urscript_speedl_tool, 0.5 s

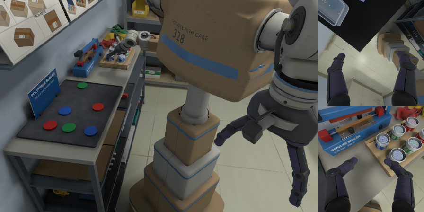R -241 606 1250, -54 69 49, 67 0 74, 66, tips 0 -42 146, 0 41 147. L 184 303 232, 0 100 0, -63 0 78, 126, tips 0 75 146, 0 -74 147. Base. Camera 722, 4 62 79, 100 -6 0

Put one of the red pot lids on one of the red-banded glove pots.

speedl(in_tool([-0.074, -0.224, -0.046, 0.44, 0.09, -0.40]), a=5) # right
rq_move(120) # right
set_thumb([0.000, 0.000, 0.000]) # right
set_index([0.000, 0.000, 0.000]) # right
speedl(in_tool([0.001, -0.001, 0.001, 0.00, 0.00, 0.00]), a=5) # left
rq_move(0) # left
set_thumb([0.000, 0.000, 0.000]) # left
set_index([0.000, 0.000, 0.000]) # left
set_base([0.000, 0.000, 0.000])
